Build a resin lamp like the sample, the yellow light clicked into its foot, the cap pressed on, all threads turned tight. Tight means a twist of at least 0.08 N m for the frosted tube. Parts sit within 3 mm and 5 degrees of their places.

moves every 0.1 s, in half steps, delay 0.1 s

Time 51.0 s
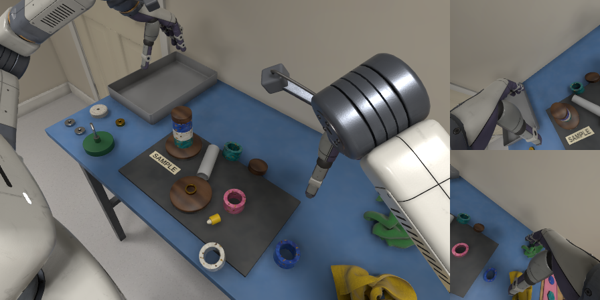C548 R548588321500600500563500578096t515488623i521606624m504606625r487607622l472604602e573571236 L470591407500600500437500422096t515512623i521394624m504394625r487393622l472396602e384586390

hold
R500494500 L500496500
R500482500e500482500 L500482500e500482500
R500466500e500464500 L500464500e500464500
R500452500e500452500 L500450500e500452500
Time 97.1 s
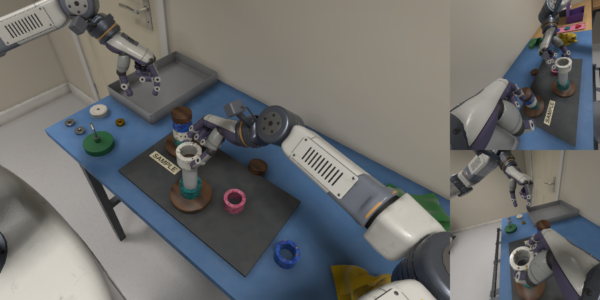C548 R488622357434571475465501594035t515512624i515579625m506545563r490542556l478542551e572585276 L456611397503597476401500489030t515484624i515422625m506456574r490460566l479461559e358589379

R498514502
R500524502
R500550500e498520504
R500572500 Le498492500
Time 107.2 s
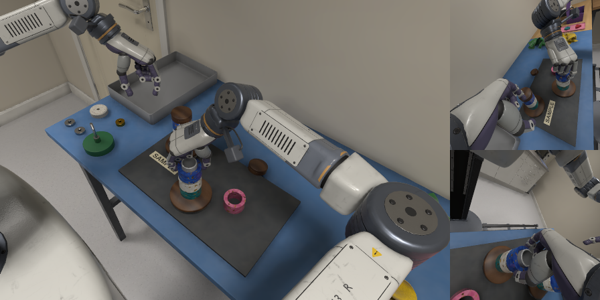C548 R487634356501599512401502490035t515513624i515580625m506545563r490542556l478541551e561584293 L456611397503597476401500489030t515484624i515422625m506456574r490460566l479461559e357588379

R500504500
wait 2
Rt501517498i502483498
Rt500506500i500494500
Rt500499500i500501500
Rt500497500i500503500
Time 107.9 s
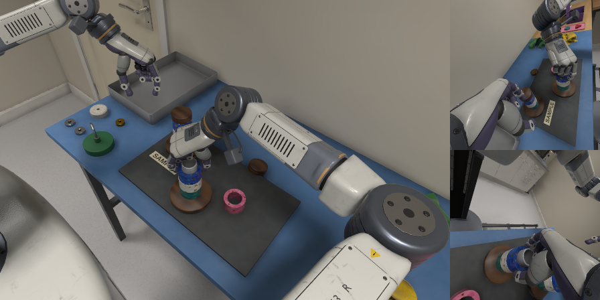C548 R487636357501599512401502490036t515512625i515580626m506545563r490542556l478541551e561585293 L456611397503597476401500489030t515484624i515422625m506456574r490460566l479461559e357588379

Rt500495500i500505500
Rt500491500i500510500m500499505r500500503l500500503
Rt500493500i500507500m500498507r500499504l500499503
Rt500496500m500498508r500498507l501498506
Rm500500506r500500504l500499504
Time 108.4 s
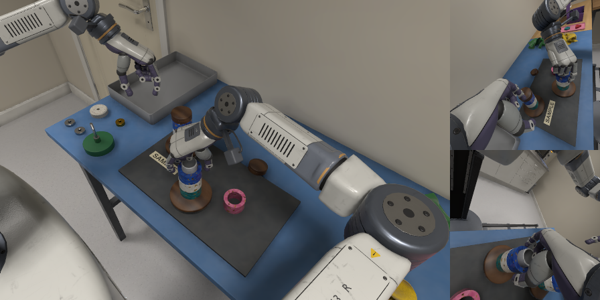C548 R487636357501599512401502490048t515504625i515590626m506544567r490542558l478541553e561585293 L456611397503597476401500489030t515484624i515422625m506456574r490460566l479461559e357588379

Rt500501500m500501504r500500504l500500503
Rr500500502l500500502
Rr500500502
R500496498m500500501r500500502
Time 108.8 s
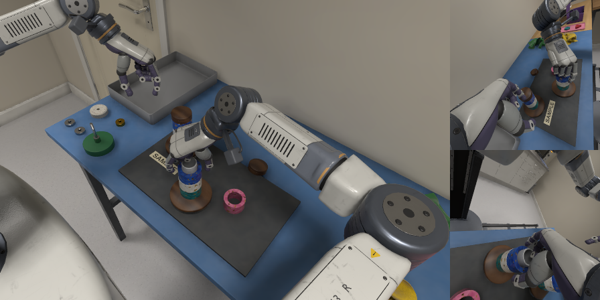C548 R487636357501599512401502490049t515504625i515590625m506544573r490541564l478540558e561585293 L456611397503597476401500489030t515484624i515422625m506456574r490460566l479461559e357588379

R500480496r500499501l501500501
R504458496500502500500r500499501
R524440507498508500500
R549436522494516500500l500499501
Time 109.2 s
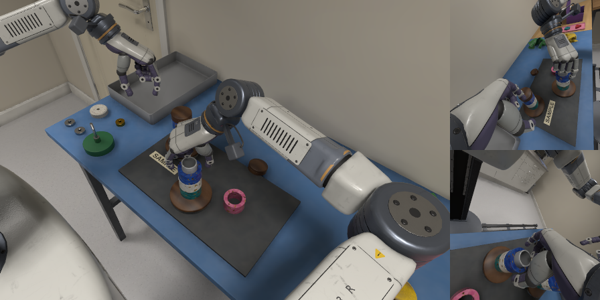C548 R488630356501599512400502491048t515504625i515590625m506544574r490540566l479540559e562583293 L456611397503597476401500489030t515484624i515422625m506456574r490460566l479461559e357588379

R578466545488528501500e504478492
R599506562484538501500e502496496
R611536571480548503500e498516506
R609546571480552505500e493522512
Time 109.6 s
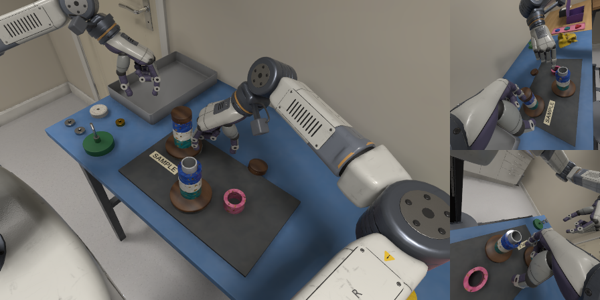C548 R505626366502600503401501513048t515504625i515590625m506544574r490540566l479539560e563579291 L456611397503597476401500489030t515484624i515422625m506456574r490460566l479461559e357588379

R607554569480554507500e489528516
R603558567482552509500e483534523
R597566562484548509500
R586574554488538507500
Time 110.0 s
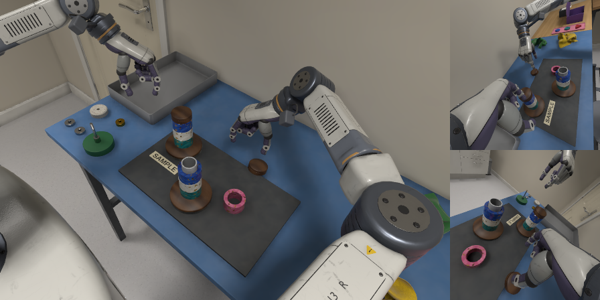C548 R527636379493599489412499548048t515504625i515590625m506544574r490540566l479539560e560585294 L456611397503597476401500489030t515484624i515422625m506456574r490460566l479461559e358588379

R557574534492526504500
R529564517496516502500
R508544504500508500500
R500526500
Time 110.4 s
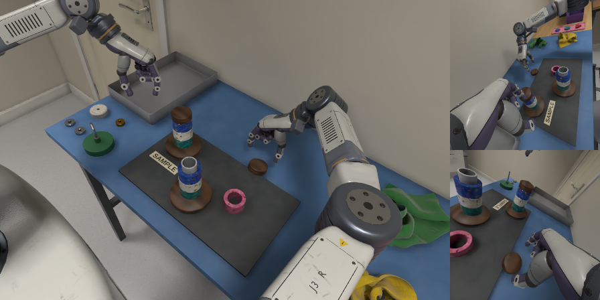C548 R537649385487598484422500562048t515504625i515590625m506544574r490540566l479539560e555594300 L456611397503597476401500489030t515484624i515422625m506456574r490460566l479461559e358588379

R498512498
hold
hold
hold
R496518498
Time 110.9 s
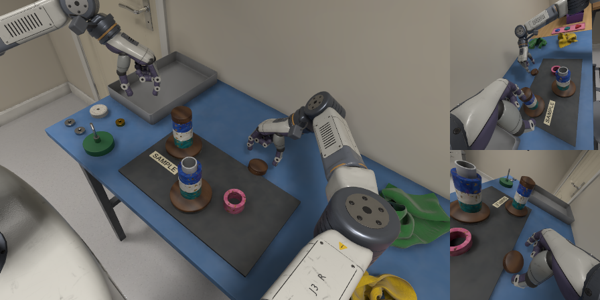C548 R537652385487598485422499563048t515504625i515590625m506544574r490540566l479539560e555596299 L456611397503597476401500489030t515484624i515422625m506456574r490460566l479461559e358588379

R492538496e500514498
R492548494e498518498
R494542496
R496532496
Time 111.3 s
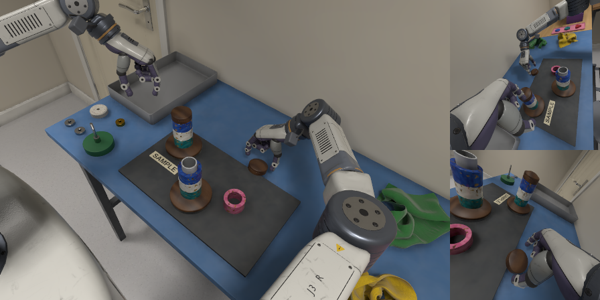C548 R536659384488598485422500563048t515504625i515590625m506544574r490540566l479539560e555599299 L456611397503597476401500489030t515484624i515422625m506456574r490460566l479461559e358588379

R496522496
hold
hold
hold
